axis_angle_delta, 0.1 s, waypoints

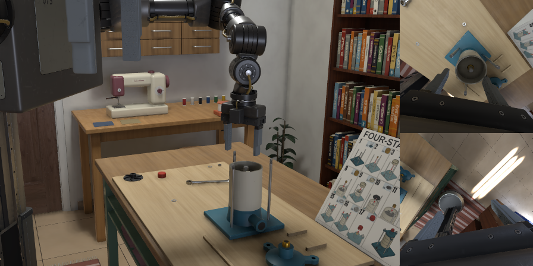R 425 -435 536, 0 0 -100, 0 -100 0, 110. L 482 264 230, 0 0 -100, 92 -38 0, 77. Base. Camera 622 -880 579, -21 94 -26, 98 22 0

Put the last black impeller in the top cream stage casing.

right position: -0.1 0.0 0.1
left position: -3.6 2.3 0.0; rotation: -0.05 0.18 -0.98 0.7; gripper: 3.7
base: 0.1 0.0 -0.1
